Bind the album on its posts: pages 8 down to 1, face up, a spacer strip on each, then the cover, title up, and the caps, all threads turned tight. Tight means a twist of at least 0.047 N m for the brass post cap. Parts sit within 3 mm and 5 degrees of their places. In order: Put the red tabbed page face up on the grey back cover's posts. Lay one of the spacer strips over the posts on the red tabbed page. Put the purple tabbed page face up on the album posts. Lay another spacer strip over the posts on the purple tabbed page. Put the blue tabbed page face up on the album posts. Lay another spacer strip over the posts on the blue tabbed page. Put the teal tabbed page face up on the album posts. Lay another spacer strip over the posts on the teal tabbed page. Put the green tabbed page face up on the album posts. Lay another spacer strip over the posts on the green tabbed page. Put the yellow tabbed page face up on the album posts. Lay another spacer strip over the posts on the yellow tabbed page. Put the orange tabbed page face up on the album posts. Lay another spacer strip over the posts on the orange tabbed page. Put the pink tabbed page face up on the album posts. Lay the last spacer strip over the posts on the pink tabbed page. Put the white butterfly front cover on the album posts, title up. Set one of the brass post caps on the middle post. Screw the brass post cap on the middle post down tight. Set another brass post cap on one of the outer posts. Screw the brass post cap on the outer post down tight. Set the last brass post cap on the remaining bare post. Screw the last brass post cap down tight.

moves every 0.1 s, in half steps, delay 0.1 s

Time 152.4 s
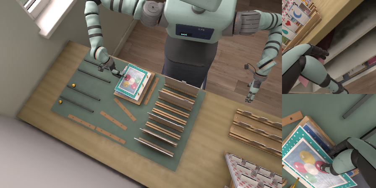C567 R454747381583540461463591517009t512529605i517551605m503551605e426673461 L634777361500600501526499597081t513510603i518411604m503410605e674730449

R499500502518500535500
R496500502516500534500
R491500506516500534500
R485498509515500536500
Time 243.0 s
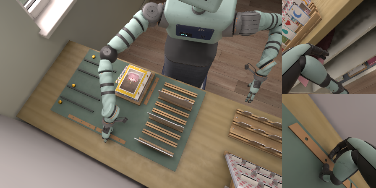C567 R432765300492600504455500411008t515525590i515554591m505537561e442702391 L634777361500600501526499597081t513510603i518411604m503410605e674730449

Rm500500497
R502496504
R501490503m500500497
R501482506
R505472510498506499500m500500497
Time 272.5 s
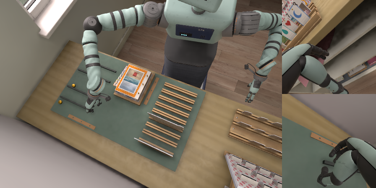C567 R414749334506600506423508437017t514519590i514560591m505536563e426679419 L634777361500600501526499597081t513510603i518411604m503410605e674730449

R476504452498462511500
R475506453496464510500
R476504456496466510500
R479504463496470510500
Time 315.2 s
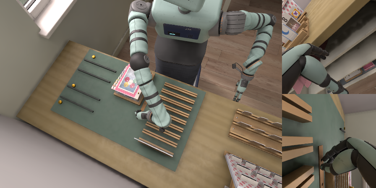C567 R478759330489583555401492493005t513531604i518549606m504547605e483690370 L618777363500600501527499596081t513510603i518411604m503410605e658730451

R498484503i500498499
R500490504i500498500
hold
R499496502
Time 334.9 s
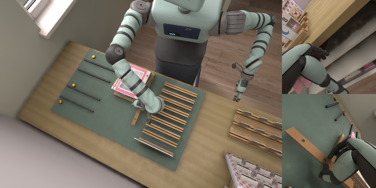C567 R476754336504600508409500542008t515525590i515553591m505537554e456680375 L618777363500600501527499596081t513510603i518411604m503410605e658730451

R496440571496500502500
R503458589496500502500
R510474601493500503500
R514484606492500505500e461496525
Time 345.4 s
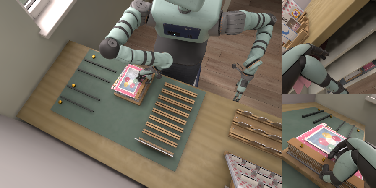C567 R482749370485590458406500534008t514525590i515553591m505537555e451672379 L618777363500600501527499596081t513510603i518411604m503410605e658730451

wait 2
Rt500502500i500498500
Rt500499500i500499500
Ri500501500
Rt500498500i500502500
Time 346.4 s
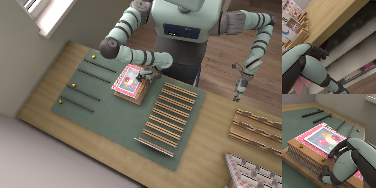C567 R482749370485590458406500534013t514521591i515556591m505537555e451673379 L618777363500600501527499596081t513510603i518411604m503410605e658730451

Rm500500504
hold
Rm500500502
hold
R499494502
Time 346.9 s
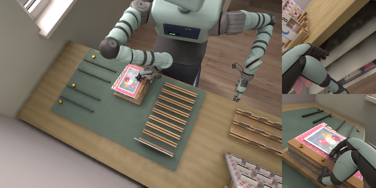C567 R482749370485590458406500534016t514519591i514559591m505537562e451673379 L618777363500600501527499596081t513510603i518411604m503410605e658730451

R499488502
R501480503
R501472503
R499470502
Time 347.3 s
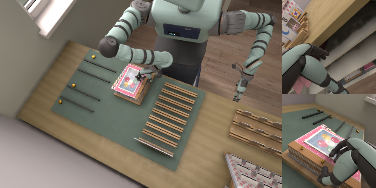C567 R482746370485590458406500534016t514519591i514559591m505537562e451671379 L618777363500600501527499596081t513510603i518411604m503410605e658730451

R499476502
R499484502
hold
hold
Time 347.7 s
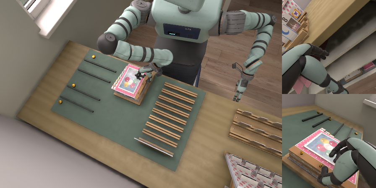C567 R482742370485590458406500534016t514519591i514559591m505537562e450667381 L618777363500600501526499596081t513510603i518411604m503410605e658730451

hold
Rt500499501i500502502m500500501
Rt500495507i500507509m499501510
Rt500485513i501518514m499511529
Rt501476512i502523511m498537540
Rt499477506i504519504m499548531
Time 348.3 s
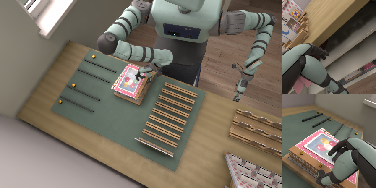C567 R482742370485590458406500534034t514510601i514573604m504540582e451667381 L618777363500600501527499596081t513510603i518411604m503410605e658730451

Ri502508500m499536514
Rt499493498i502505498m500521501
Rt499497499i501503499m500511500
Rm500507500
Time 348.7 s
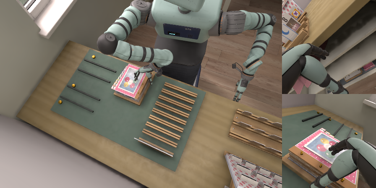C567 R482742370485590458406500534081t513491604i517586605m503584605e450667381 L618777363500600501527499596081t513510603i518411604m503410605e658730451

hold
R498496499500498500500t500509501i500496500m500494499
R496494491502494501500t500515502i500490501m500488500
R496490476503486502500t500515501i500489500m500488500
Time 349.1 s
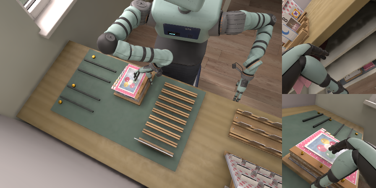C567 R482741370485590458406500533078t513494604i517585606m503586605e450667381 L618777363500600501527499596081t513510603i518411604m503410605e658730451

R496482455507478504500t500512500m500488500e496482510
R495478437508470505500t500510500i500493499m500488500
R493476429511466505500t500512500i500489500m500488500
R493474425511464505500t500512500i500488500m500488500
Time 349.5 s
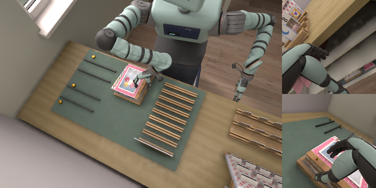C567 R481738358490592462401495515049t513510605i517573605m503570605e450663383 L618777363500600501527499596081t513510603i518411604m503410605e658730451

R493474425510462504500t500511500i500488500m500488500
R493474425510462504500t500503500m500495500
R491474424510462506500t500503500i500495500m500496500
R492474422510462506500i500498500
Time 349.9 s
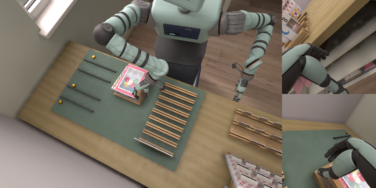C567 R480733341496595468401492487027t513520605i517560605m503559605e449658386 L618777363500600501527499596081t513510603i518411604m503410605e658730451

R494474423510464504500t501506498i500496499m500497499
R494472423510464504500t500501500i500499500m500499500
R493474425508462505500i500499500
R492474422508462505500
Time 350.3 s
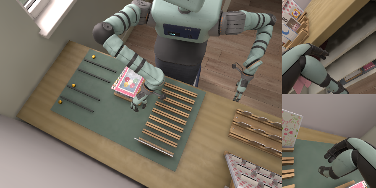C567 R480728324500597476409490460021t513523604i517557605m503557605e448657387 L618777363500600501527499596081t513510603i518411604m503410605e658730451

R494474423510462504500
R494474423510462504500
R494474423511462505500
R494476423508464505500
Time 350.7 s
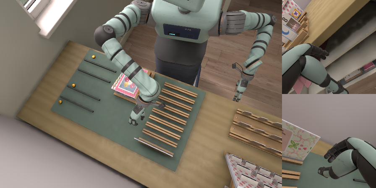C567 R478723307502599486425492435023t513522605i517557605m503557605e449659385 L618777363500600501526499596081t513510603i518411604m503410605e658730451

R494476423508464505500
R495474426510464504500
R495476429510464504500
R496480439507470504500
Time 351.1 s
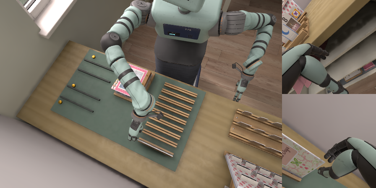C567 R477718290501600495445496417023t513522605i517557605m503557605e455665380 L618777363500600501526499596081t513510603i518411604m503410605e658730451

R498486458503480502500
R498492477502488501500
hold
R499496502
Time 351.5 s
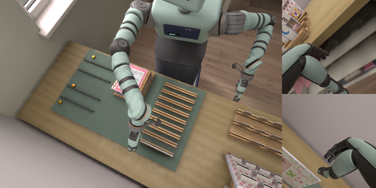C567 R477716282499600499457498410023t513522605i517557605m503557605e463671375 L618777363500600501527499596081t513510603i518411604m503410605e658730451

hold
hold
B500503500
B499514500
B498528501
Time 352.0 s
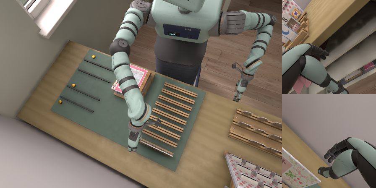C567 R477716282499600498457498410023t513522605i517557605m503557605e464671375 L618777363500600501526499596081t513510603i518411604m503410605e658730451

B497537501
B497536501
B498526501
B500511501
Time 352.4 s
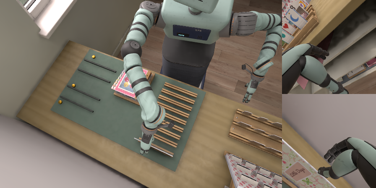C567 R493716278499600498457498410023t513522605i517557605m503557605e478671372 L633778360499600501526499597081t513510603i518411604m503410605e672730449

hold
hold
hold
hold
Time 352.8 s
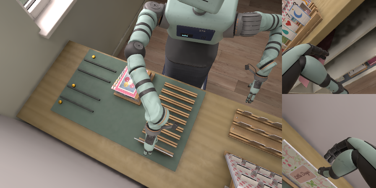C567 R493717278500600498457498410023t513522605i517557605m503557605e480671371 L634777360500600501526499596081t513510603i518411604m503410605e675731448

hold
hold
hold
R494502506t500502500i500499500m500499500
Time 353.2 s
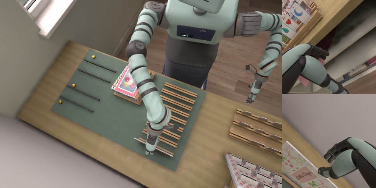C567 R495716278499600498458498409023t513522605i517557605m503557605e481671371 L635777360500600501526499597081t513510603i518411604m503410605e675730448

R498508506t500503499
R498516506t501508498i500496499m500498499
R497524508t500502500i501500500m500499500
R497532508t500504500i500498500m500499500
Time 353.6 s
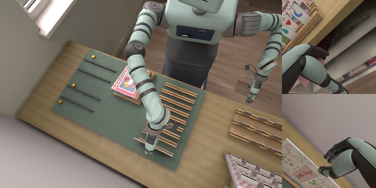C567 R494719278499600498457498410018t513525604i517555605m503556605e480671371 L635777360500600501526499597081t513510603i518411604m503410605e675730448

R497538508t500504499i500498500m500499500
R499534509498500499500t500498500i500499500m500499500
R500526507
R500516504
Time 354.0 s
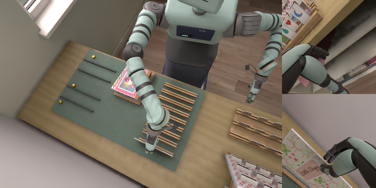C567 R494727279499600498457498410013t513529604i518553605m503555605e477674371 L635777360500600501526499597081t513510603i518411604m503410605e675730448

R500508504
R500502504
hold
hold
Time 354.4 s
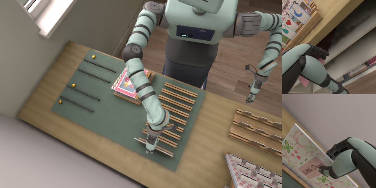C567 R494730280499600498457498410017t513525604i518554605m503554605e476675371 L635777360500600501526499597081t513510603i518411604m503410605e675730448

hold
hold
R500496504
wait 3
Rt500504500i500496500m500495500
hold
Ri500496500m500495500
Rt500504500i500496500m500495500
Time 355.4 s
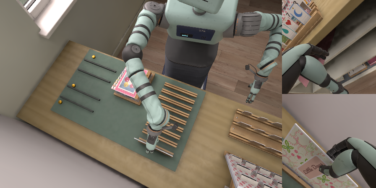C567 R495730280499600498457498410011t513527604i518551605m503551605e476675371 L635777360500600501526499597081t513510603i518411604m503410605e675730448

Ri500496500m500495500
Rt500503500i500496500m500495500
Rt500499500i500495500m500495500
Ri500495500
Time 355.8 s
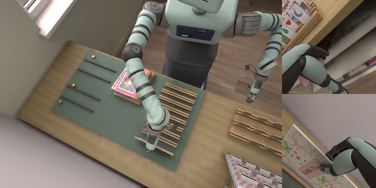C567 R495730280499600498458498409005t513529605i518547605m503545605e476675371 L635777360500600501526499597081t513510603i518411604m503410605e675730448

Rt500503500i500499500m500500499
Rt500508498i500498499m500500499
Rt501514496i499496497m500498498
Rt501515495i499494497m500496499
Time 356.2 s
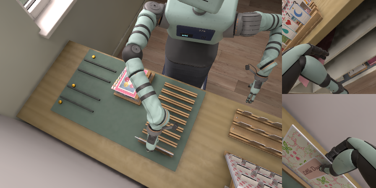C567 R495730280499600498458498410002t513529605i518543605m503543605e476675371 L635777360500600501526499597081t513510603i518411604m503410605e675730448

Rt501512496m500496498
Rm501495498
hold
R499494502
R499488502
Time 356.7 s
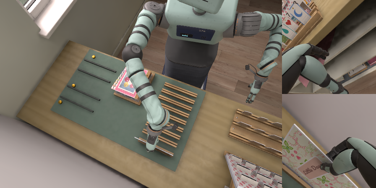C567 R494730280499600498458498409000t513532604i517543604m504543605e476675371 L635777360500600501526499597081t513510603i518411604m503410605e675730448

R495478504
R489470507
R476462511
R458458518
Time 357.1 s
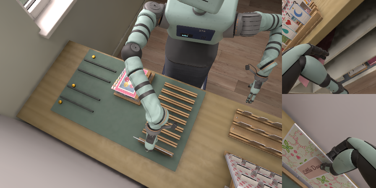C567 R493725280499600498458498409000t513532604i517543604m504543605e476673372 L635777360500600501526499597081t513510603i518411604m503410605e675730448

R438458527
R421460535
R408464541
R404466543
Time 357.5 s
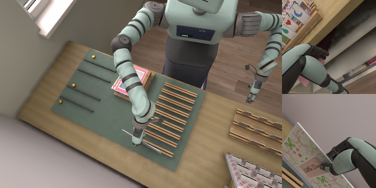C567 R478717286499600497458497410000t513532604i517543604m504542605e465668378 L635777360500600501526499597081t513510603i518411604m503410605e675730448

R406468547501502498500
R412472549503506495500
R424478554504508490500
R437482559505512484500
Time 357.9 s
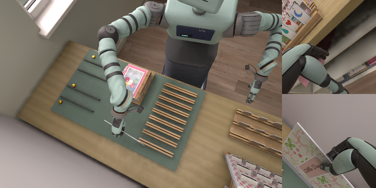C567 R458711296502600498455499411000t513532604i517543604m504542605e451664389 L635777360500600501526499597081t513510603i518411604m503410605e675730448

R451488563508518479500
R460494567510520476500
R466496569512522474500
R470498571511524471500
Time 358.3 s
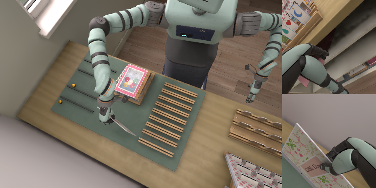C567 R448710310518598502445512418000t513532604i517543604m504542605e441663401 L635777360500600501526499597081t513510603i518411604m503410605e675730448

R471500572511524471500
R469500572512524470500
R470498571512524470500
R471498572511524471500
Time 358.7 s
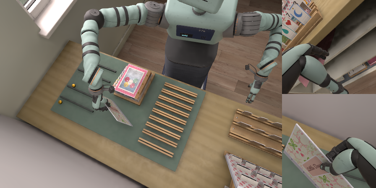C567 R442710325540591505436532431000t513532604i517543604m504542605e434664413 L635777360500600501526499597081t513510603i518411604m503410605e675730448

R471500572511524471500
R471500572512524470500
R471500572512524470500
R471500572511524471500
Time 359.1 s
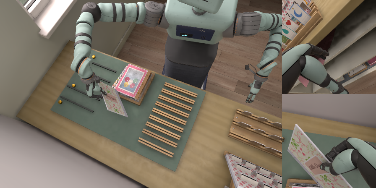C567 R436710340560580502433551446000t513531604i517543604m504542604e429666426 L635777360500600501526499597081t513510603i518411604m503410605e675730448

R471500572513524472500
R471500572514524471500
R473502573512524470500 L502498501
R474504571511524471500
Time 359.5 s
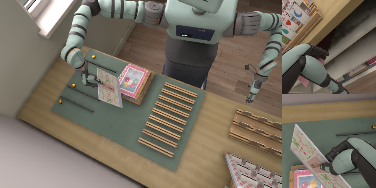C567 R430710356576565496438569463000t513531604i517543604m504542604e426669439 L635777360500600501526499597081t513510603i518411604m503410605e675730448

R481508568511524471500
R490516565511524471500
R500528559511522471500
R509538553511522471500t499511496m500496498
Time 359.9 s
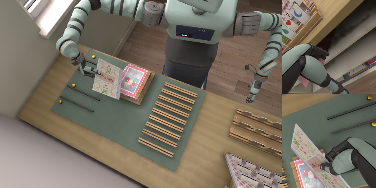C567 R427714370586548485450584480000t513531604i517543604m504542604e426671451 L635777360500600501526499597081t513510603i518411604m503410605e675730448

R517546551511524471500
R524552548511524471500
R525554547508522472500
R526552545510522473500e507512533
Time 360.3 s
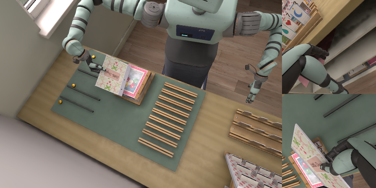C567 R431724380591530472467594495000t513531604i517543604m504542604e427673461 L635777360500600501526499597081t513510603i518411604m503410605e675730448

R524546541509520475500e506514528
R519538533508516479500
R515526526507512485500
R511516516504508490500
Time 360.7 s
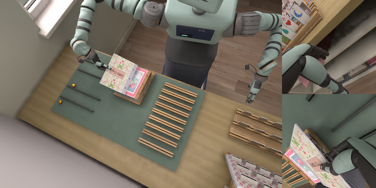C567 R435734388590516460484599505000t513531604i517543604m504542604e429675468 L635777360500600501526499597081t513510603i518411604m503410605e675730448

R506508509500504496500
hold
R502496501500500500500
R502496501
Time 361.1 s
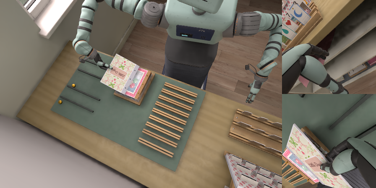C567 R436736389589514458487599506000t513531604i517543604m504542604e429675469 L635777360500600501526499597081t513510603i518411604m503410605e675730447

hold
hold
hold
R503496499
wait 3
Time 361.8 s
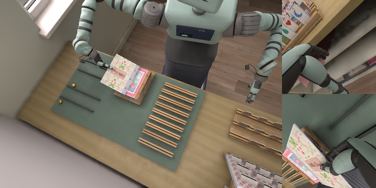C567 R437736389590514458487599506000t513531604i517543604m504542604e429675469 L635777360500600501526499597081t513510603i518411604m503410605e675730448

R509496501498500499500
R517496496497500498500
R528496489493498496500
R537496486492498495500
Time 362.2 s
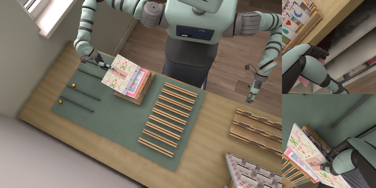C567 R439736388590512458489599504000t513531604i517543604m504542604e429675469 L635777360500600501526499597081t513510603i518411604m503410605e675730448

R544496483490498494500
R547496482492498495500
R543500484493500496500
R535502486
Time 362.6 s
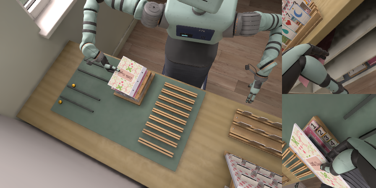C567 R448736384591506458493600497000t513531604i517543604m504542604e429676468 L635777360500600501526499597081t513510603i518411604m503410605e675730448

R524506492t500511496i500496498
R515508495
R511508498
R508508498
